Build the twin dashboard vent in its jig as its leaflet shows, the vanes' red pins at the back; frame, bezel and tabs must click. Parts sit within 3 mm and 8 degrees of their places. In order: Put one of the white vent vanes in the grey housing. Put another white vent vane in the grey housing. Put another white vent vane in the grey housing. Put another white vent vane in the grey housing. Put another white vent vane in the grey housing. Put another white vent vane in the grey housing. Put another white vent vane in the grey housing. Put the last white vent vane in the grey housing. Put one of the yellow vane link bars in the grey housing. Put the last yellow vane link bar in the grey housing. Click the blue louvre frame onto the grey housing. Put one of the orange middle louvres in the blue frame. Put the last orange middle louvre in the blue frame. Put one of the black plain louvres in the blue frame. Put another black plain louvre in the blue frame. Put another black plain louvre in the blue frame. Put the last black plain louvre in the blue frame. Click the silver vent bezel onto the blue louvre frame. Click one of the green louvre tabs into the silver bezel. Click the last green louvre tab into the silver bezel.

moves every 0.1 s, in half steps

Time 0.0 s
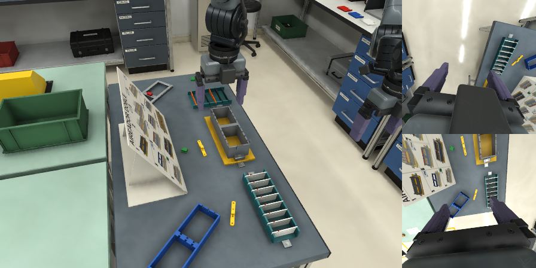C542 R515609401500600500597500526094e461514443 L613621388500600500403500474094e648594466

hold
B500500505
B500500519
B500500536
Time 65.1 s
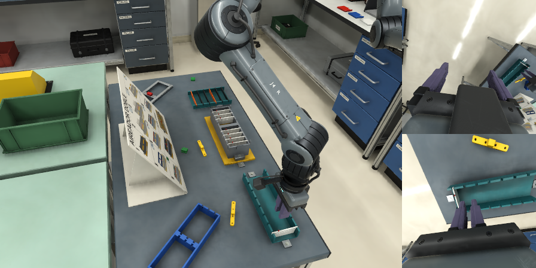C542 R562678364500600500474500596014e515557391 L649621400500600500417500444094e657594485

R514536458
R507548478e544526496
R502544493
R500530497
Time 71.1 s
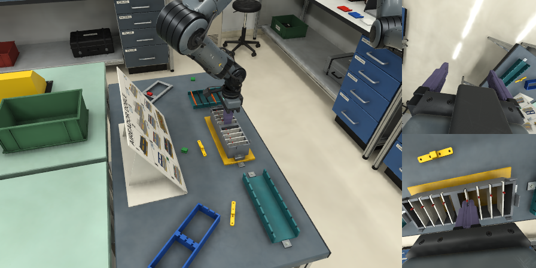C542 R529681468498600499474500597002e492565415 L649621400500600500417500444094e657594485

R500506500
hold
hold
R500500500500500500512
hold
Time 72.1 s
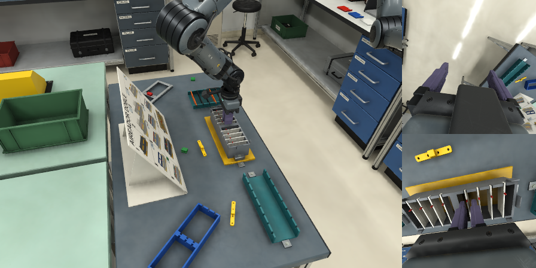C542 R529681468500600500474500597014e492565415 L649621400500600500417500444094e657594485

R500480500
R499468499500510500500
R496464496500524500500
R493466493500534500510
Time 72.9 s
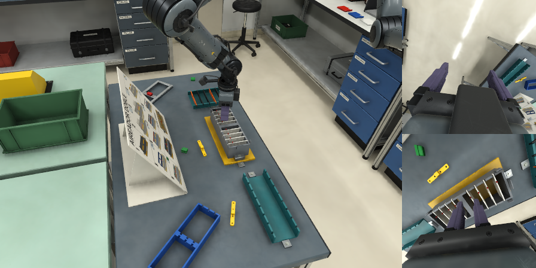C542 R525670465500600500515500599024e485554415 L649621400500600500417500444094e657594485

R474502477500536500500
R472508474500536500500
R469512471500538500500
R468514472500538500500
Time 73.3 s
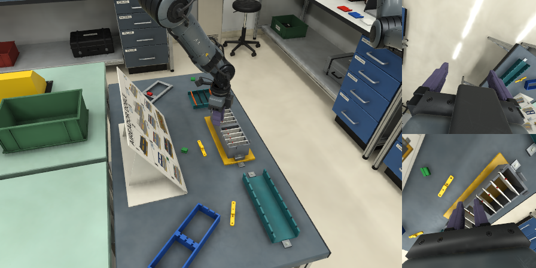C542 R519672459500600499542501591024e483549415 L649621400500600500417500444094e657594485

R469514471500536500500
R469514471500536500500
R468514470500536500500
R468514472500536500500
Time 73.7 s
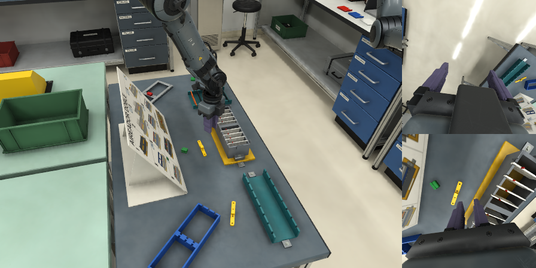C542 R511676452500600499566501575024e482545414 L649621400500600500417500444094e657594485

R470516475501538499500
R474520477500538500500
R477524480500536500500e507508493
R484528485500536500500
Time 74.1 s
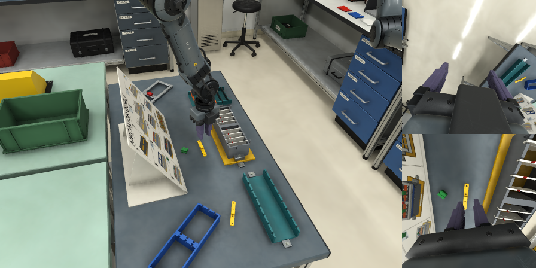C542 R506680448500600500584500554024e483545414 L649621400500600500417500444094e657594485

R491532487500536500500
R492534494500534500500
R495532497500530500500
R499522499500520500500
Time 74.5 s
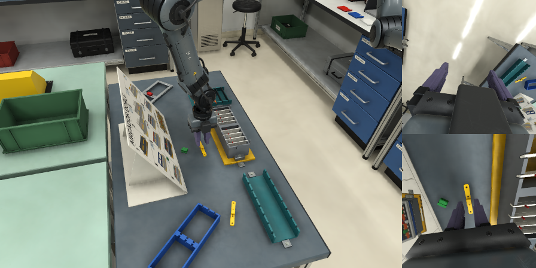C542 R505688446500600500595500532024e484550414 L649621400500600500417500444094e657594485

hold
hold
hold
R499512499
R499522499
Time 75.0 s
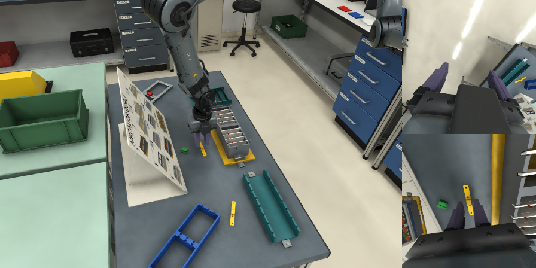C542 R504689446500600500595500530024e485552414 L649621400500600500417500444094e657594485

R500524500
R500522500
R500514500
R500506500
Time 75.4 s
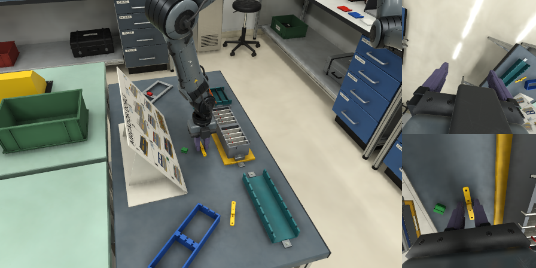C542 R504693446500600500595500531024e486556415 L649621400500600500417500444094e657594485

hold
R500502500
R500502500500500500476
R500500500
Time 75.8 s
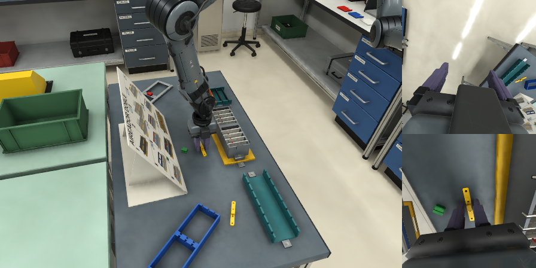C542 R504694446500600500595500531024e487556415 L649621400500600500417500444094e657594485

hold
hold
hold
hold
R500498500
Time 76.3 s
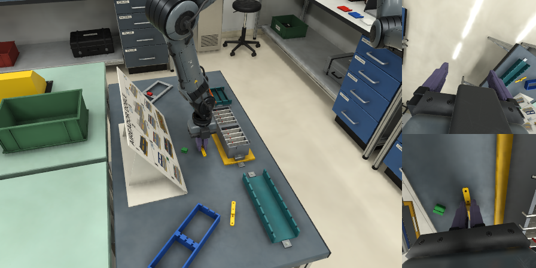C542 R504694446500600500595500531011e487556415 L649621400500600500417500444094e657594485

R500486500
R501472501
R505454506
R510442518
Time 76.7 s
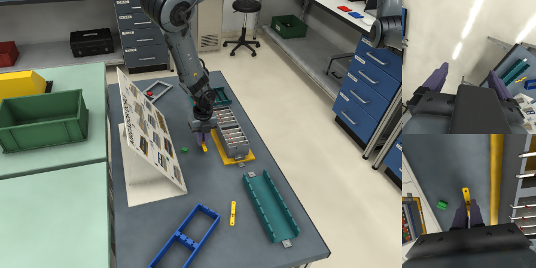C542 R505688447500600500595500531011e484551414 L649621400500600500417500444094e657594485

R520440538500502500500
R533446556
R541456571500504500500
R542464575
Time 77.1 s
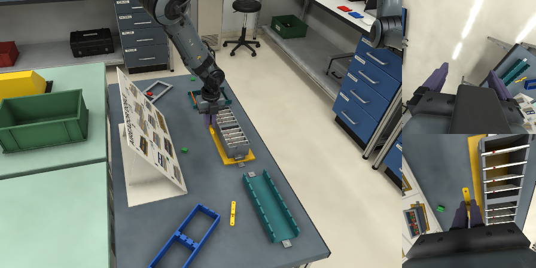C542 R511676458500600500596500529011e482547416 L649621400500600500417500444094e657594485

R542470575500504500500
R540474566e509542513
R532484554500502500500
R522498537
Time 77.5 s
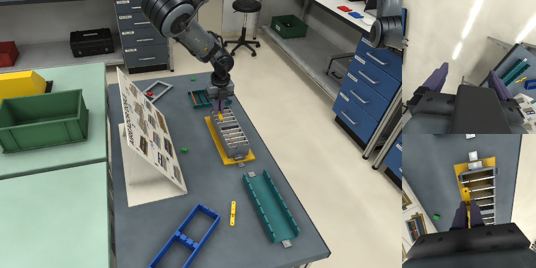C542 R520670473500600500596500526011e484556419 L649621400500600500417500444094e657594485

R513512523
R505520509
R501514501
hold
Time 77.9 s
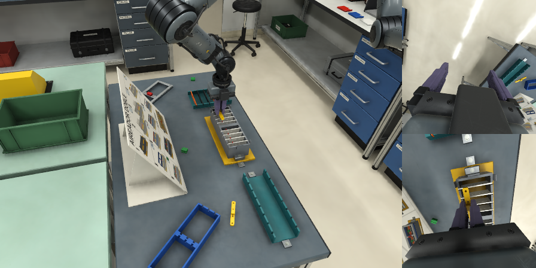C542 R521673475500600500596500526011e485560421 L649621400500600500417500444094e657594485

hold
R501506501
R501514501
R501516501
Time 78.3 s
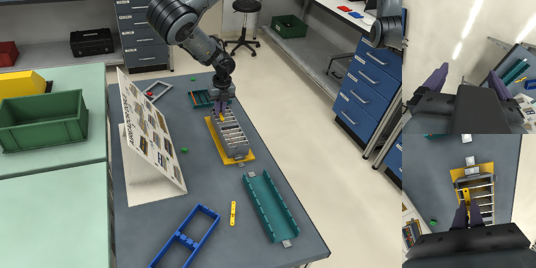C542 R522675476500600500596500527011e486562421 L649621400500600500417500444094e657594485

R500514500
R500512500
R500512500
hold
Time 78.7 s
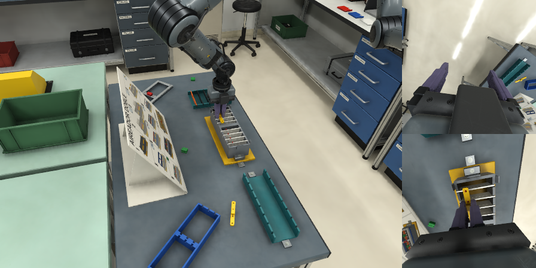C542 R522677475500600500596500527011e486563421 L649621400500600500417500444094e657594485

hold
hold
R500502500500502500510
R500502500500502500508
hold
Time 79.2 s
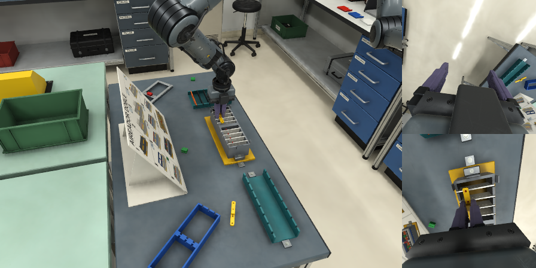C542 R522678476500600500597500526014e486563421 L649621400500600500417500444094e657594485

hold
R500498500
R500484500
R499468499500500500505
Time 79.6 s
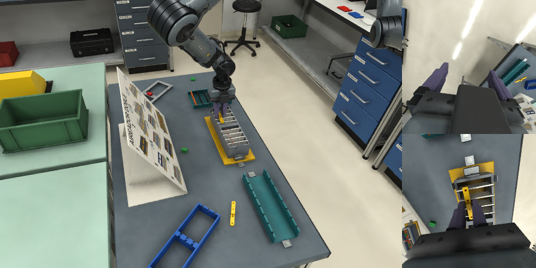C542 R522675476500600500597500526019e486562421 L649621400500600500417500444094e657594485

R499454490
R502448475
R504464451500504500500
R507486430500510500500
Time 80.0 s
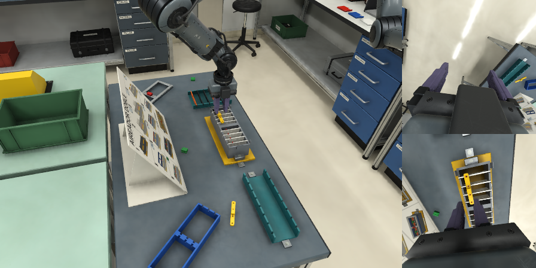C542 R522667468500600500597500523024e483553418 L649621400500600500417500444094e657594485

R508506413500512500500
R508516400500512500500
R506520396500512500500
R506520396501512499500
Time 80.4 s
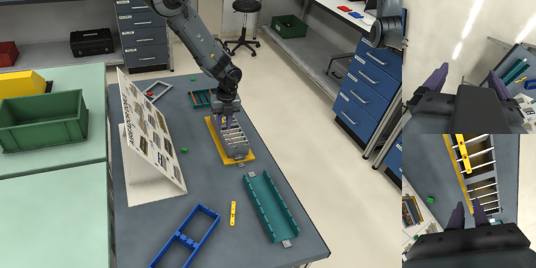C542 R524670446500600499599500514024e482543413 L649621400500600500417500444094e657594485

R508520394501512499500
R508518394501512501500
R509518396501512501500
R509520396500512500500
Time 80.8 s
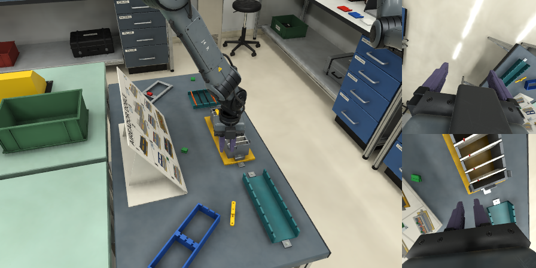C542 R526674422500600500600500505024e484540410 L649621400500600500417500444094e657594485

R506520396500512500500
R506520396500512500500e522516480
R508520394500512500500
R511520394500510500500
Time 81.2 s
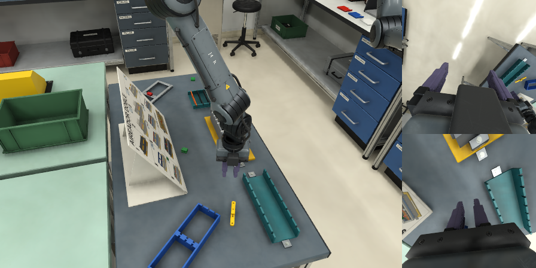C542 R527678402500600500600500496024e488543406 L649621400500600500417500444094e657594485

R508520397500510500500
R508520400500512500500
R507520417499510501500
R505524439499508501500
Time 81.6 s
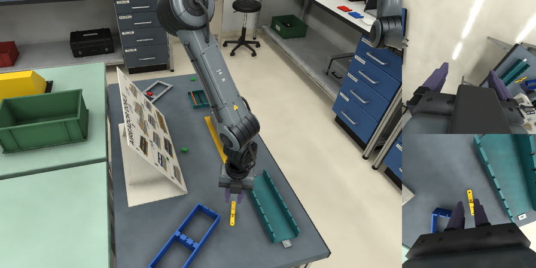C542 R529683380500600500599500488024e494549402 L649621400500600500417500444094e657594485

R502528463
R501526483
R500516497
R500506500500500500500
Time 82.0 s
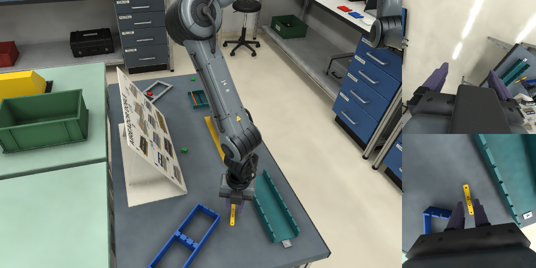C542 R529688375500600500599500486024e498554401 L649621400500600500417500444094e657594485

hold
hold
R500510500
R499522501
R499526501
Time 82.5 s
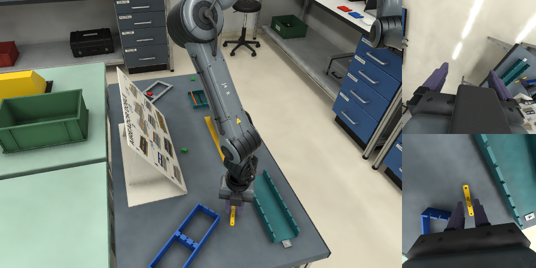C542 R529690375500600500599500486024e500556401 L649621400500600500417500444094e657594485

R500522500
R500514500
R500508500
hold
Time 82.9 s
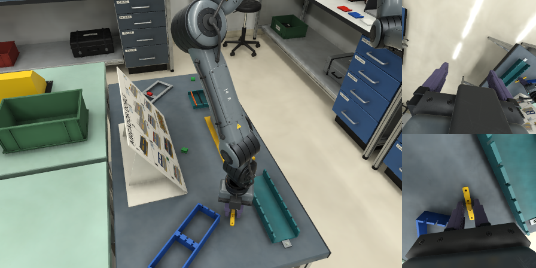C542 R529694375500600500599500486024e501559401 L649621400500600500417500444094e657594485

R500500500
R500500500500500500476
hold
R500500500
hold
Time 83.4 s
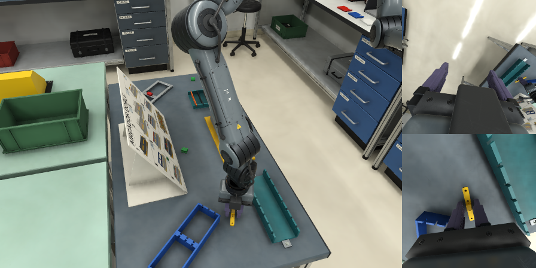C542 R529694375500600500599500486024e501559401 L649621400500600500417500444094e657594485

hold
hold
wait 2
R500498500
R500486500e496482493
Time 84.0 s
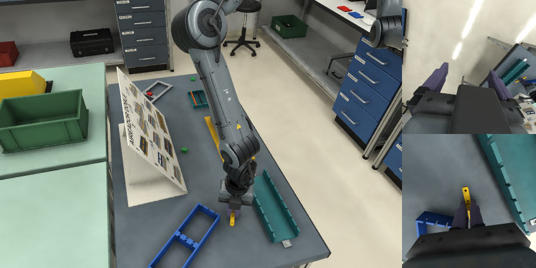C542 R529694375500600500599500486011e501559401 L649621400500600500417500444094e657594485

R500470503e486474496
R499454511500498500500e473464503
R498448528500496500500
R500454551500492500500
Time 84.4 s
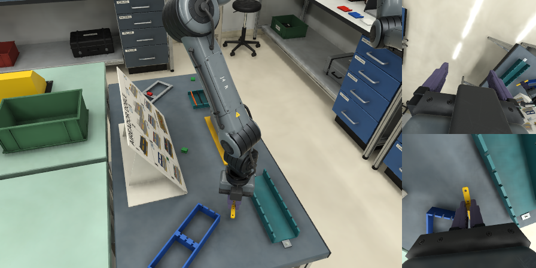C542 R529685378500600500599500488011e496551401 L649621400500600500417500444094e657594485

R501464574500488500500
R500474591500484500500
R500478596500484500500
R501478598501484499500
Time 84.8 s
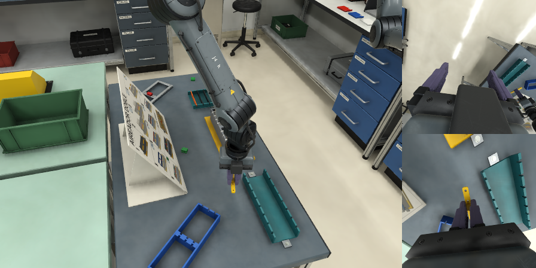C542 R529678394500600499600500497011e489544405 L649621400500600500417500444094e657594485

R502478599501484499500
R501480598500484500500
R500480599500484500500
R500478599500484500500
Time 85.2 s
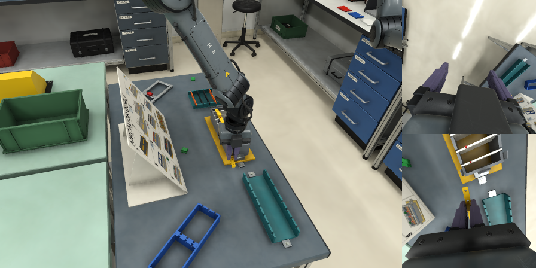C542 R529674416500600500600500510011e485541408 L649621400500600500417500444094e657594485

R500478599500484500500
R500480594500486500500
R500484585500486500500
R501498568501488499500
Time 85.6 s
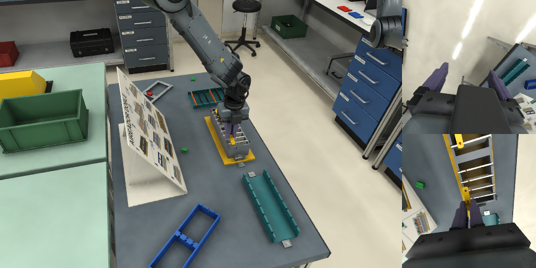C542 R529669439500600500597500523011e483541411 L649621400500600500417500444094e657594485

R500512548501492499500
R500520527500496500500
R499522511e510522496
R500516503e510514494
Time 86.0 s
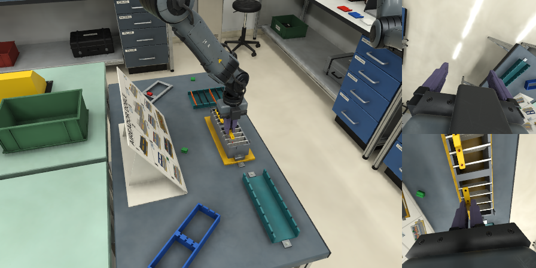C542 R529672447500600500596500526011e485546412 L649621400500600500417500444094e657594485

hold
hold
hold
R503508497
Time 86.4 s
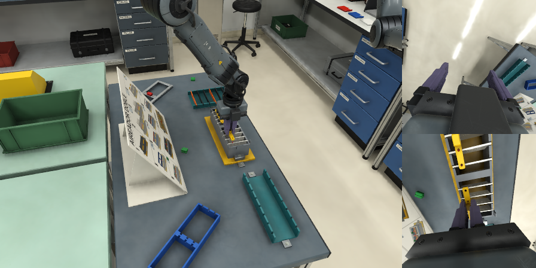C542 R529673446500600500597500526011e485547411 L649621400500600500417500444094e657594485

R503514497
R501516499
R500514500
R500512500
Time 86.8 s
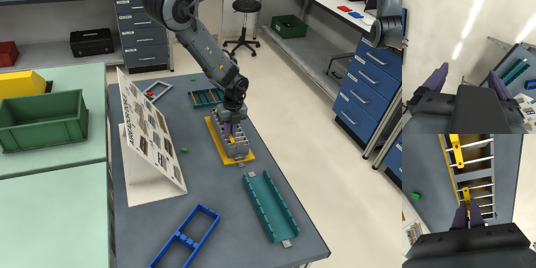C542 R530677446500600500597500526011e486550411 L649621400500600500417500444094e657594485

R500510500
R500506500
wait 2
R500502500500500500510
R500502500500500500508
hold
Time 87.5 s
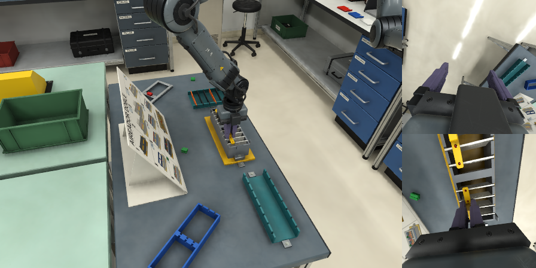C542 R530677446500600500597500526011e487551411 L649621400500600500417500444094e657594485

hold
hold
hold
R497492500
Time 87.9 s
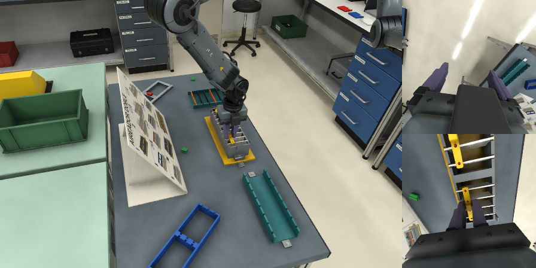C542 R530678446500600500597500526019e487551411 L649621400500600500417500444094e657594485

R499478501
R498468494500498500511
R495464483500496500500
R487474461500492500500
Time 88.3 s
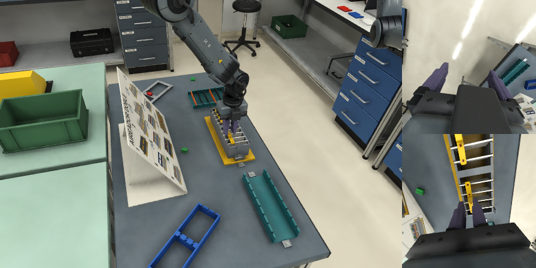C542 R529671444500600500596500528025e485545411 L649621400500600500417500444094e657594485

R478492439500488500500
R472506423500484500500
R467512412500480500500
R465512403500480500500
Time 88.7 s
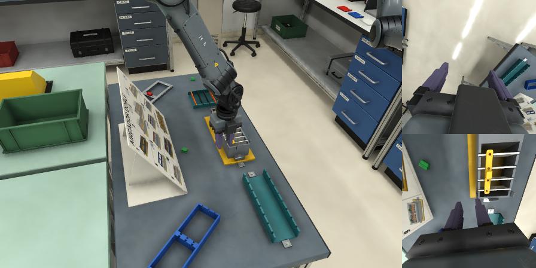C542 R523672428500600500592500539030e483538410 L649621400500600500417500444094e657594485

R464512401500480500500
R465512403500478500500
R465512400500478500500
R465512400500480500500
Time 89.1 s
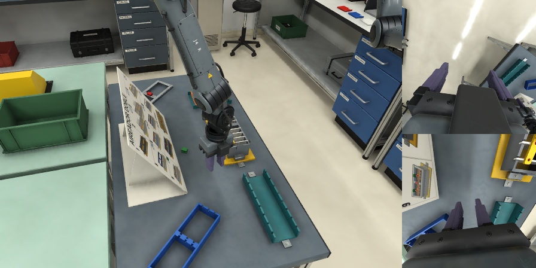C542 R514675404500600500583500555030e483535409 L649621400500600500417500444094e657594485

R465514403500478500500
R465514403499478501500
R466512402499480501500
R466512402500480500500
